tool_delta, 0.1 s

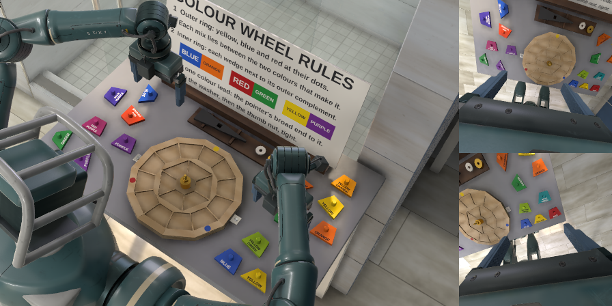R 145 1121 593, 1 100 4, 73 2 -68, 110. L -121 1068 882, 0 100 0, 83 0 -56, 110. Base. Camera 1401, 3 83 55, 100 -4 0

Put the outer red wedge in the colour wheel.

R495527497502502510500 L500500500 B500500500
